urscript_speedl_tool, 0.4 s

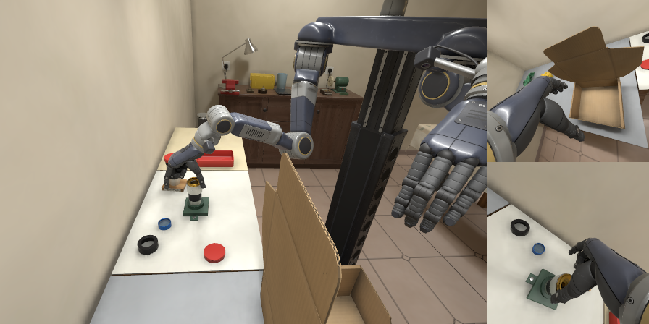R -164 442 654, 1 100 0, -100 0 -7, 68, tips 16 -13 122, 15 97 126, 6 43 74, -10 40 66, -22 39 59. L 261 197 288, 0 100 0, 79 0 61, 96, tips 15 12 123, 21 -106 124, 4 -106 125, -13 -107 122, -28 -104 102. Base. Camera 1342, 2 47 88, 100 -5 0

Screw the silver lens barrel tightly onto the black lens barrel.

speedl(in_tool([0.004, 0.065, 0.001, 0.00, 0.00, 0.00]), a=5) # right
rq_move(109) # right
set_thumb([-0.003, 0.019, 0.004]) # right
set_index([0.000, 0.000, 0.000]) # right
set_middle([0.000, 0.000, 0.000]) # right
set_ring([0.000, 0.000, 0.000]) # right
set_little([0.000, 0.000, 0.000]) # right
speedl(in_tool([-0.001, -0.001, 0.001, 0.00, 0.00, 0.00]), a=5) # left
rq_move(0) # left
set_thumb([0.000, 0.000, 0.000]) # left
set_index([0.000, 0.000, 0.000]) # left
set_middle([0.000, 0.000, 0.000]) # left
set_ring([0.000, 0.000, 0.000]) # left
set_little([0.000, 0.000, 0.000]) # left
set_base([0.000, 0.000, 0.000])
